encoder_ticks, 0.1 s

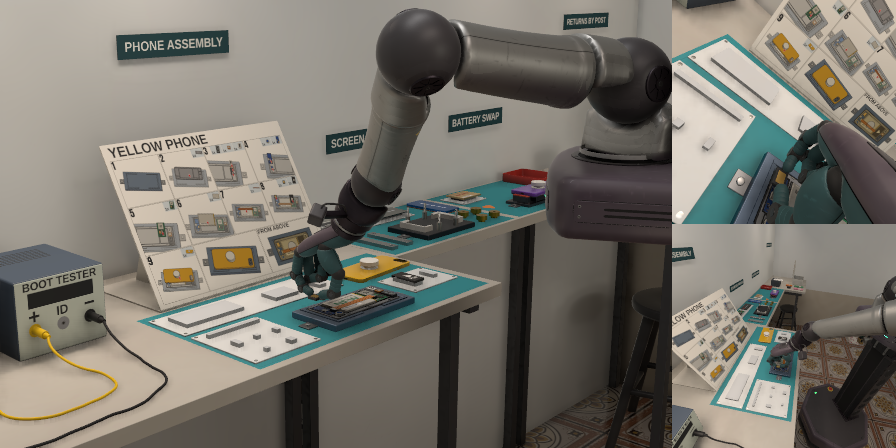R joints -47 82 -54 113 143 32 -75, 522 -38 32, -1 0 -100, 90 -44 -1, 6, tips 17 31 107, 18 61 108, 6 44 66, -10 41 60, -21 40 54. Torso joints 826. Camera 58 1382 525, 28 -93 -24, -96 -29 0
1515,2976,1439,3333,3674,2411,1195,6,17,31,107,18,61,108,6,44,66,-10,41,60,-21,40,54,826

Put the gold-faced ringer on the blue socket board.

1537,3009,1439,3318,3695,2426,1191,0,17,34,105,18,57,107,6,44,66,-10,41,59,-20,40,55,826
